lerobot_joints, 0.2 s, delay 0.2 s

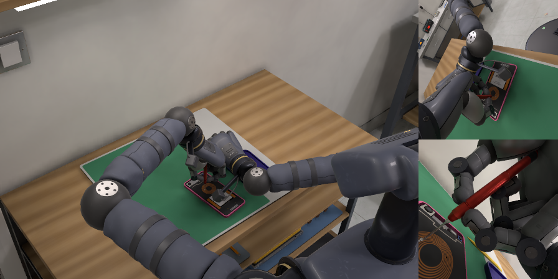R joints 67 15 -91 88 -21 -66 81, 681 37 835, 77 -5 -64, 62 31 72, 0, tips 35 65 102, 21 42 64, 5 40 64, -10 38 59, -22 38 55. L joints 96 34 -99 84 114 -66 -58, 558 107 844, 12 18 -98, 18 96 20, 0, tips 17 -36 107, 19 -57 108, 6 -45 63, -10 -43 56, -22 -42 51. Torso joints 560. Base. Camera -283 470 1796, 69 -31 -66, -39 -92 2
{"right_j1.pos": 67.5, "right_j2.pos": 15.0, "right_j3.pos": -91.2, "right_j4.pos": 87.7, "right_j5.pos": -20.5, "right_j6.pos": -65.7, "right_j7.pos": 81.2, "right_grip.pos": 0, "right_thumb_x.pos": 34.8, "right_thumb_y.pos": 65.1, "right_thumb_z.pos": 101.9, "right_index_x.pos": 20.7, "right_index_y.pos": 41.7, "right_index_z.pos": 63.9, "right_middle_x.pos": 5.4, "right_middle_y.pos": 40.0, "right_middle_z.pos": 64.2, "right_ring_x.pos": -9.9, "right_ring_y.pos": 38.0, "right_ring_z.pos": 59.0, "right_little_x.pos": -22.1, "right_little_y.pos": 37.8, "right_little_z.pos": 54.8, "left_j1.pos": 95.6, "left_j2.pos": 33.9, "left_j3.pos": -99.2, "left_j4.pos": 84.4, "left_j5.pos": 113.7, "left_j6.pos": -65.8, "left_j7.pos": -57.7, "left_grip.pos": 0, "left_thumb_x.pos": 17.3, "left_thumb_y.pos": -36.2, "left_thumb_z.pos": 106.7, "left_index_x.pos": 18.8, "left_index_y.pos": -57.1, "left_index_z.pos": 108.1, "left_middle_x.pos": 5.9, "left_middle_y.pos": -45.5, "left_middle_z.pos": 63.3, "left_ring_x.pos": -9.8, "left_ring_y.pos": -43.1, "left_ring_z.pos": 56.0, "left_little_x.pos": -21.9, "left_little_y.pos": -41.6, "left_little_z.pos": 50.7, "t1.pos": 560.5, "forward.pos": 0.0, "left.pos": 0.0, "turn_left.pos": 0.0}

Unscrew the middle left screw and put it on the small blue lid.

{"right_j1.pos": 67.5, "right_j2.pos": 14.9, "right_j3.pos": -91.2, "right_j4.pos": 87.7, "right_j5.pos": -20.5, "right_j6.pos": -65.6, "right_j7.pos": 81.2, "right_grip.pos": 0, "right_thumb_x.pos": 34.3, "right_thumb_y.pos": 65.5, "right_thumb_z.pos": 101.7, "right_index_x.pos": 20.6, "right_index_y.pos": 41.7, "right_index_z.pos": 64.5, "right_middle_x.pos": 5.4, "right_middle_y.pos": 39.7, "right_middle_z.pos": 64.3, "right_ring_x.pos": -9.9, "right_ring_y.pos": 38.0, "right_ring_z.pos": 58.9, "right_little_x.pos": -21.8, "right_little_y.pos": 37.4, "right_little_z.pos": 55.0, "left_j1.pos": 95.5, "left_j2.pos": 33.8, "left_j3.pos": -99.3, "left_j4.pos": 84.4, "left_j5.pos": 113.7, "left_j6.pos": -65.8, "left_j7.pos": -57.8, "left_grip.pos": 0, "left_thumb_x.pos": 18.3, "left_thumb_y.pos": -43.7, "left_thumb_z.pos": 102.7, "left_index_x.pos": 19.7, "left_index_y.pos": -51.8, "left_index_z.pos": 105.6, "left_middle_x.pos": 6.0, "left_middle_y.pos": -45.3, "left_middle_z.pos": 63.1, "left_ring_x.pos": -10.0, "left_ring_y.pos": -42.5, "left_ring_z.pos": 55.7, "left_little_x.pos": -21.6, "left_little_y.pos": -41.7, "left_little_z.pos": 50.6, "t1.pos": 560.4, "forward.pos": 0.0, "left.pos": 0.0, "turn_left.pos": 0.0}
